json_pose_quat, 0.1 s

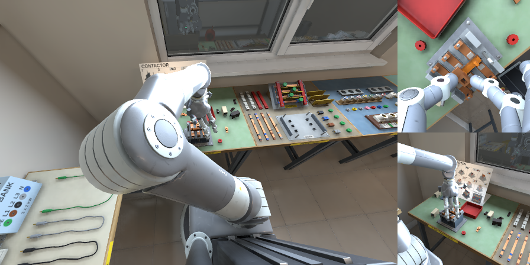R 456 130 133, -1 0 -100, -71 -71 1, 19, tips 0 -21 176, 30 97 176, 0 20 178, -30 95 176. Base. Head -3 56. Camera 12 152 702, 56 -3 -83, -6 -100 0
{"arm": {"position": [0.456, 0.130, 0.133], "rotation": [0.002, 0.924, -0.383, -0.002], "gripper": 0.019, "thumb": [0.000, -0.021, 0.176], "index": [0.030, 0.097, 0.176], "middle": [0.000, 0.020, 0.178], "ring": [-0.030, 0.095, 0.176]}, "base": [0.000, 0.000, 0.000], "head": [-0.060, 0.974]}

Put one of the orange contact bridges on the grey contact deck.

{"arm": {"position": [0.456, 0.130, 0.129], "rotation": [0.004, 0.924, -0.383, -0.001], "gripper": 0.004, "thumb": [0.000, -0.015, 0.173], "middle": [0.000, 0.010, 0.174], "ring": [-0.030, 0.094, 0.176]}}
